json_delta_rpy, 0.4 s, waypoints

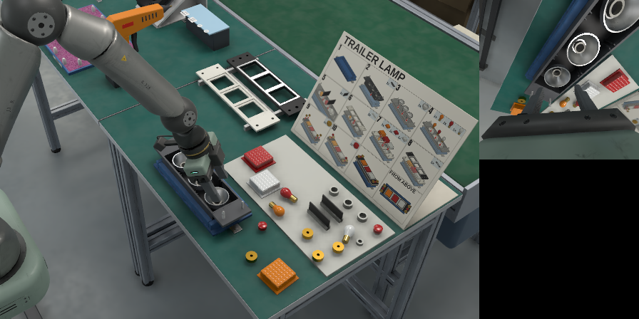R 547 -94 83, 27 -23 -93, 74 68 5, 61. Base. Camera 33 -871 1089, 42 57 -70, 81 -59 1

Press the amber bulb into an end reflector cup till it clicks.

{"arm": {"position": {"x": 34.5, "y": -35.5, "z": 20.1}, "rotation": {"roll": 20.9, "pitch": 6.2, "yaw": -10.9}, "grip": 0.38}, "base": {"forward": 0.0, "left": -0.1, "turn_left": 0.0}}
